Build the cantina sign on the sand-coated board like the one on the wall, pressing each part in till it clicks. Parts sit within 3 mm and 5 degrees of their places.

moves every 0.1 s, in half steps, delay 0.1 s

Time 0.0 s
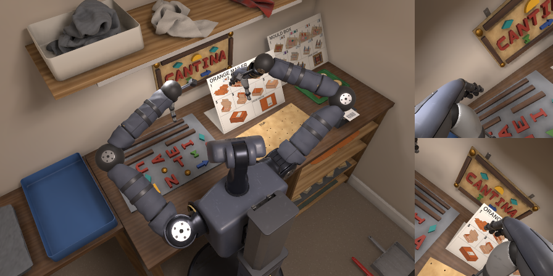C550 R531730510500600500443500582096t515488623i521606624m504606625r487607622l472604602e618702463 L453735486500600500557500418096t515512623i521394624m504394625r487393622l472396602e415710408

hold
Rm500498500
Ri498500500m500481499r500489501l500498501
Ri496500500m500456485r500458494l502476507
Ri495500500m502445462r502436467l506446496
Rm502458456r503449447l507439468
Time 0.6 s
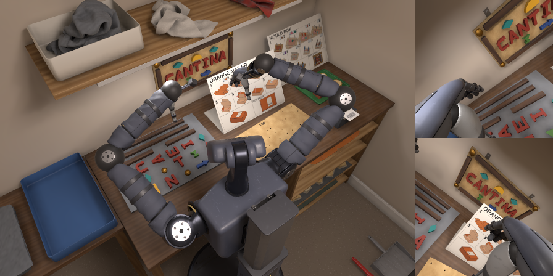C550 R531730510500600500443500582086t515488623i518605624m504573618r487578620l473590608e618702463 L453735486500600500557500418096t515512623i521394624m504394625r487393622l472396602e415710408

Ri498500500m502482468r502476456l504462454
Rl502488463
Rm500499494l500500483
Rt500501500i500499500m500500496r500501495l501500494
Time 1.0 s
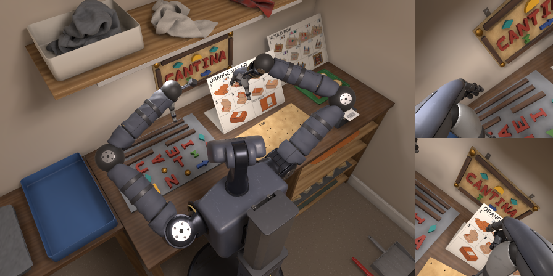C550 R531730510500600500443500582072t515488623i516605624m506544578r490539571l478539563e618702463 L453735486500600500557500418096t515512623i521394624m504394625r487393622l472396602e415710408

Rt500509501i500491501 L495502487
Rt500513501i500488501m500500498 L487508468
Rt500515501i500485501 L474514445
Rt500513500i500486500 L464518424498502498500
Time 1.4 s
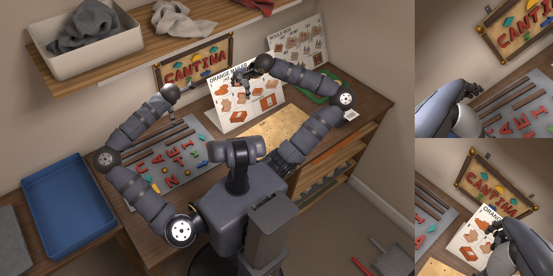C550 R531730510500600500443500582056t515498624i516595625m506544574r490540566l479539559e618702463 L452737482500600500557500418096t515512623i521394624m504394625r487393622l472396602e413710406

Rt500513500i500488500 L459520411
Rt500517500i500485500m500500499r500500499l500500499 L456520409
Rt500504500i500497500m501500500r500499500l500501500 L454518410498502500500e453520412
Rt501515498i501484498m500500499r500500499l500500499 L451516412
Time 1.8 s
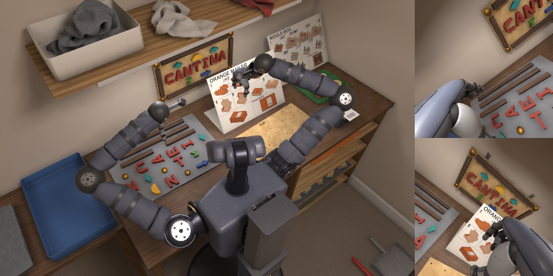C550 R531730510500600500443500582030t515515624i516577625m506544574r490540566l479539559e618703463 L442741463501600500556499417096t515512623i521394624m504394625r487393622l472396602e401715391

Rt500497500i500504500m500500501r500500501l500500501 L447516414
Ri499505500r500501500 L443516415496502500500
L441512419
L438508421
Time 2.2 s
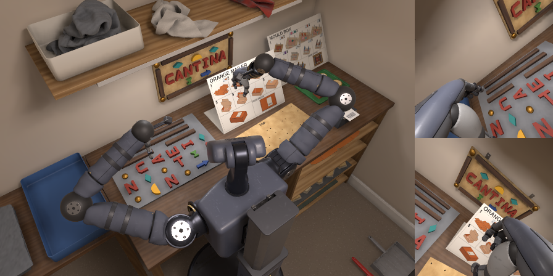C550 R531730510500600500443500582031t515515624i515579625m506544574r490540566l478539560e618703463 L431745445501600498555498416096t515512623i521394624m504394625r487393622l472396602e393722371

L439508419
Rt500499500r500499500 L441508417500498500500
L451510412502496500500
L464514407502498502500
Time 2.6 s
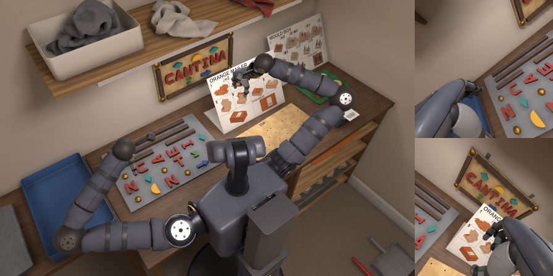C550 R531730510500600500443500582033t515513624i515580625m506544575r490540566l478539560e618703463 L418746427501600499555498417096t515512623i521394624m504394625r487393622l472396602e390731349

L479514417502498502500
L489512436
L496508463
L500504486
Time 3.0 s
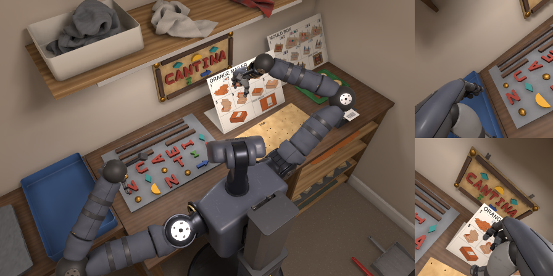C550 R531730510500600500443500582034t515513624i515580625m506544575r490540566l478539560e618702463 L413749411500600501556500417096t515512623i521394624m504394625r487393622l472396602e394740329

hold
hold
hold
B499500497
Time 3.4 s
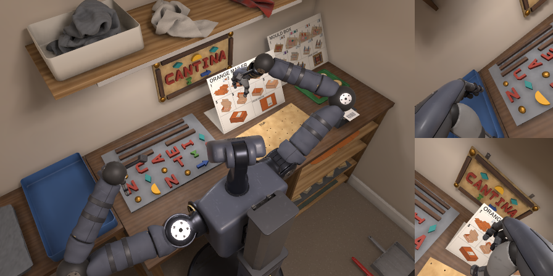C550 R531730510500600500443500582034t515513624i515580625m506544575r490540566l478539560e618702463 L413750410500600500556500417096t515512623i521394624m504394625r487393622l472396602e395741327

B495500487
B489500474
L502498500 B484501460
R507498495 B480501449
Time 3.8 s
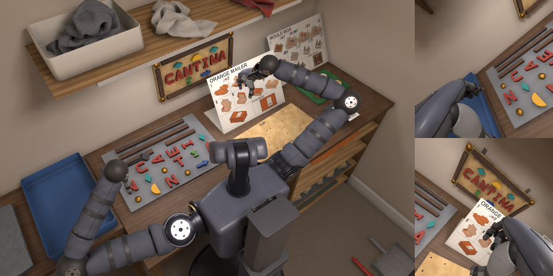C550 R539730508500600500447500585034t515513624i515581625m506544575r490540566l478539560e622702458 L416750414500600500552500415096t515512623i521394624m504394625r487393622l472396602e395741330

R506498497 L504498500 B476501441
B472502434
B470502427
B469502425
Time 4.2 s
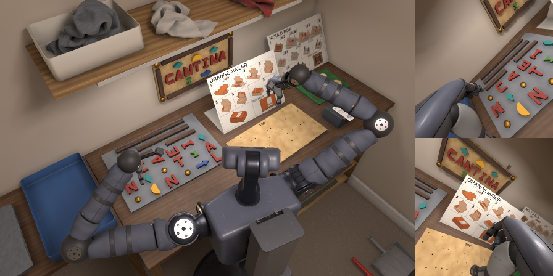C550 R569730493500600500464500593034t515513624i515581625m506544575r490540566l478539560e640703431 L430750424500600500535500406096t515512623i521394624m504394625r487393622l472396602e393741345

B469502425
B469502425
B470502428
B473502434
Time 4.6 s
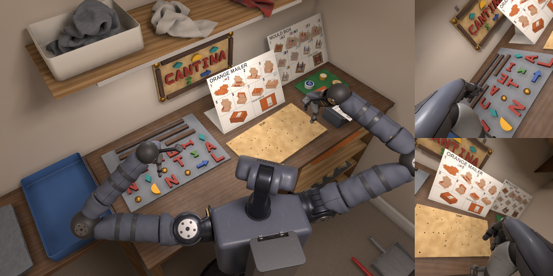C550 R600730469500600500486500599034t515513624i515581625m506544575r490540566l478539560e655703392 L450749432500600500513500401096t515512623i521394624m504394625r487393622l472396602e395741364

B476502442
B480501453
L498502502 B485501465
R498500504 B490501475
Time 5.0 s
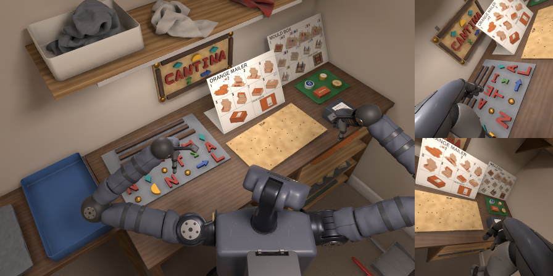C550 R619730446500600500503500600034t515513624i515581625m506544575r490540566l478539560e661703359 L465749435500600500497500400096t515512623i521394624m504394625r487393622l472396602e400741379

L498502502 B495500487
R498502504 L498500502 B499500500
B500500512
B500500523
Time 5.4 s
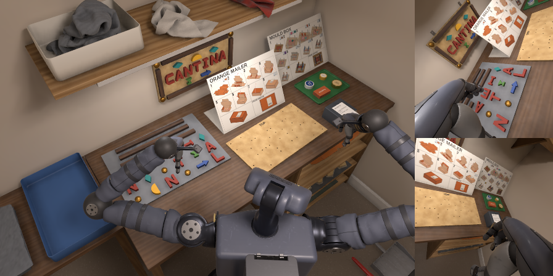C550 R621730443500600500505500600034t515513624i515581625m506544575r490540566l478539560e661703351 L467749435500600500494500400096t515512623i521394624m504394625r487393622l472396602e401741382

R498498500 L498500498 B500500534
R498498500 B500500543
R498500502 L498500498 B500500552
R498500502 L498500500500498500500 B500500560
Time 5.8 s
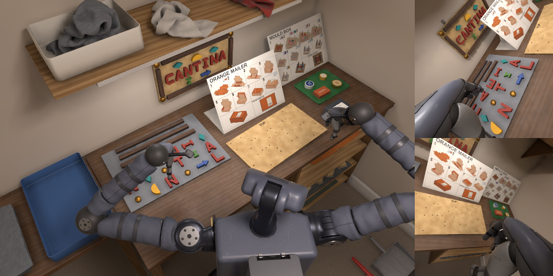C550 R609730451500600500495500600034t515513624i515581625m506544575r490540566l478539560e660702363 L457749427500600500505500400096t515512623i521394624m504394625r487393622l472396602e398741369

L498500500 B500500567
B500500572
L498500498 B500500576
R498500500 B500500578
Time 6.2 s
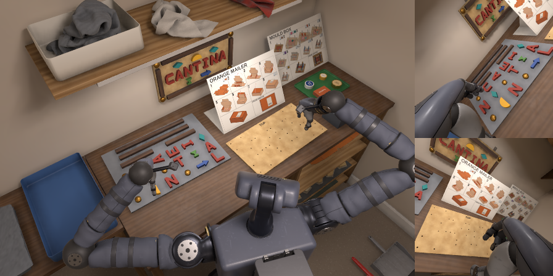C550 R585730464500600500474500597034t515513624i515581625m506544575r490540566l478539560e653702387 L441749409500600500526500403096t515512623i521394624m504394625r487393622l472396602e396741341

B500500580
B500500580
B500500579
B500500575
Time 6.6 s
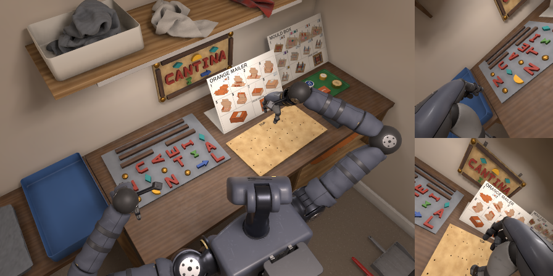C550 R554730472500600500452500588034t515513624i515581625m506544575r490540566l478539560e639702413 L427750384500600500548500412096t515512623i521394624m504394625r487393622l472396602e400741308

B500500571
B500500564
R502500500 B500500557
B500500549
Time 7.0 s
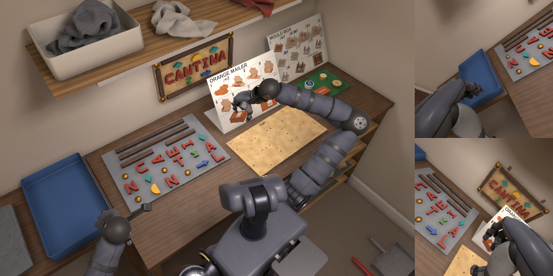C550 R527730473500600500435500576034t515513624i515581625m506544575r490540566l478539560e621702433 L421750361500600500565500424096t515512623i521394624m504394625r487393622l472396602e410741279

L502500502 B500500540
R502500500 B500500530
B500500520
R504500500 B500500509
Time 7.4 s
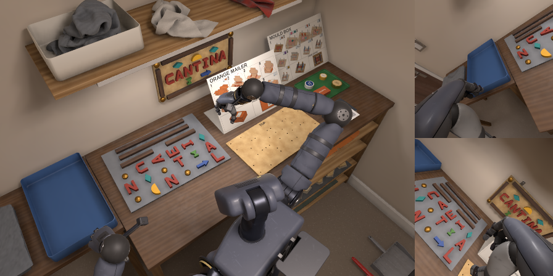C550 R512730471500600500427500568034t515513624i515581625m506544575r490540566l478539560e609702443 L419750348500600500573500432096t515512623i521394624m504394625r487393622l472396602e419741264

L502500502
hold
hold
hold
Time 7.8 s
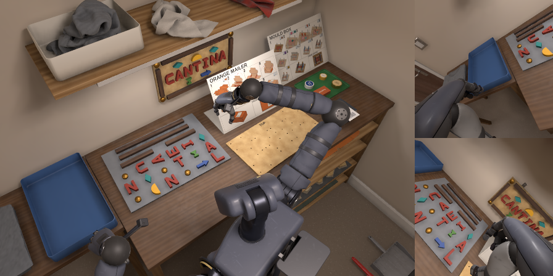C550 R512730471500600500426500568034t515513624i515581625m506544575r490540566l478539560e607702444 L420750347500600500574500433096t515512623i521394624m504394625r487393622l472396602e420741262

L498500500500502500500
hold
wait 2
R502500502
R505502507500500502500
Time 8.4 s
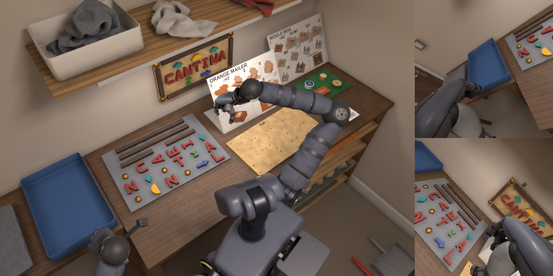C550 R512730471500600500426500568034t515513624i515581625m506544575r490540566l478539560e608702444 L419750348500600500573500432096t515512623i521394624m504394625r487393622l472396602e420741262

R510504515497502506500
R515508524495504508500e517524506
R520512534493504509500e522530504
R524518541493504513500e525542509
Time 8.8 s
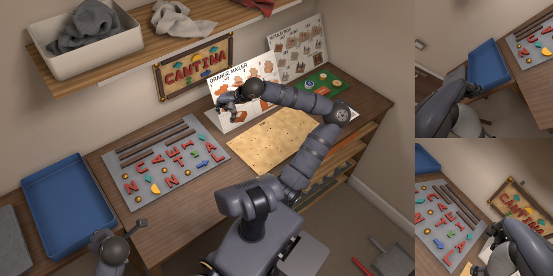C550 R514731474497600498427499569034t515513624i515581625m506544575r490540566l478539560e610706446 L419750347500600500573500432096t515512623i521394624m504394625r487393622l472396602e420741262

R523526545490504515500e529554513
R523536549490502517500e526566519
R521546551488500517500e524574521
R513556550486500519500e517582524
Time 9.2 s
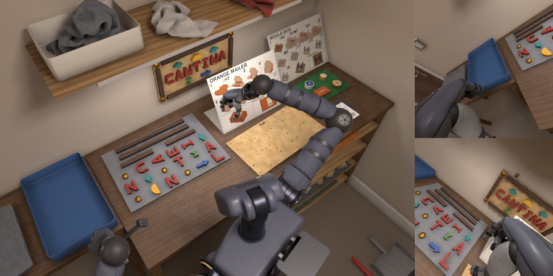C550 R518737483485599491429496571034t515513624i515581625m506544575r490540566l478539560e615717448 L419750347500600500573500432096t515512623i521394624m504394625r487393622l472396602e420741262

R501566546486498519500e509588527
R486576539486494519500e499592530
R468586531486490519500e484598536
R448590518486486517500
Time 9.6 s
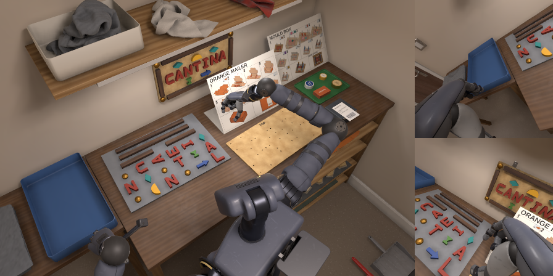C550 R518750493472594480429493570034t515513624i515581625m506544575r490540566l478539560e617736454 L419750347500600500573500432096t515512623i521394624m504394625r487393622l472396602e420741262

R427590502488480515500e455596541
R409590488493476513500e443582538
R392582472499472512500e425576540
R380574457505466507500e411570541
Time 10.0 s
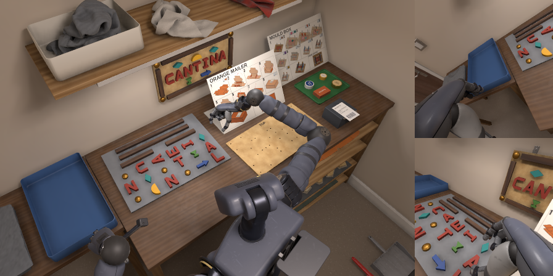C550 R503770493465588468420490559034t515513624i515581625m506544575r490540566l478539560e608757463 L419750348500600500573500432096t515512623i521394624m504394625r487393622l472396602e420741262

R371564444514460504500e397552539
R367552431520458502500e387536536
R368542417526456501500e382522529
R375532408530456499500e379508523
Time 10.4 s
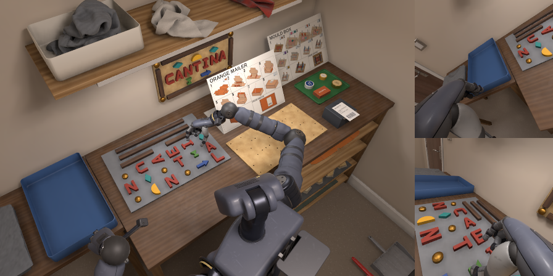C550 R476784482472590465407484533034t515513624i515581625m506544575r490540566l478539560e586769472 L419750348500600500573500432096t515512623i521394624m504394625r487393622l472396602e420741262

R384524405534456500500e379490517
R396518406536456498500e384480509
R408512407538458498500e391472502
R419510413538462498500e402464497
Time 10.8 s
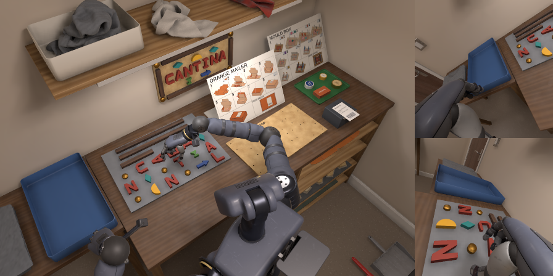C550 R451790462483597481402482496034t515513624i515581625m506544575r490540566l478539560e559768476 L419750347500600500573500432096t515512623i521394624m504394625r487393622l472396602e420741262

R432510422538464500500e412460492
R445508434536466500500e423462487
R456506445534472500500e431464484
R465504454530476499500e447464486
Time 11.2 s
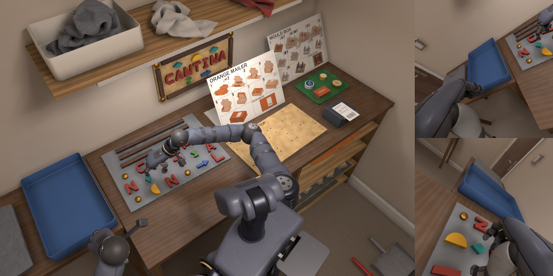C550 R435792446486599505407489464034t515513624i515581625m506544575r490540566l478539560e539760474 L419750347500600500573500432096t515512623i521394624m504394625r487393622l472396602e420741262

R472502463524480499500e459468487
R481502474520486500500e467476488
R488502485514490500500e479484492
R493500491508494501500
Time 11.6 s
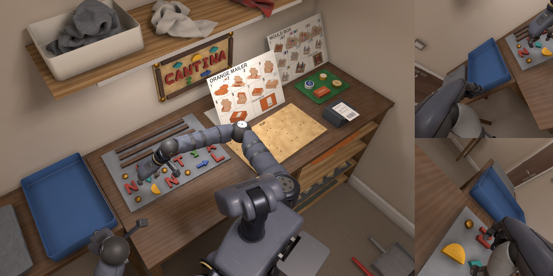C550 R429793439485596522414499449034t515513624i515581625m506544575r490540566l478539560e529753471 L419750347500600500573500432096t515512623i521394624m504394625r487393622l472396602e420741262

hold
hold
R498500500
R478500502
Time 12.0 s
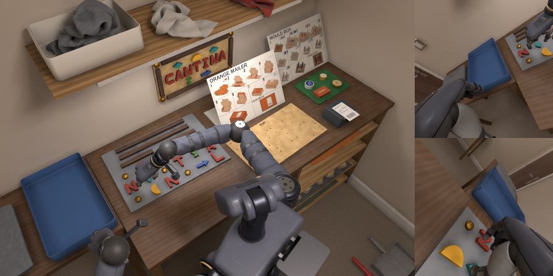C550 R428793438484595525415500447034t515513624i515581625m506544575r490540566l478539560e528752470 L419750347500600500573500432096t515512623i521394624m504394625r487393622l472396602e420741262

R453500503
R427504504498500500500
R413510506
R431524504
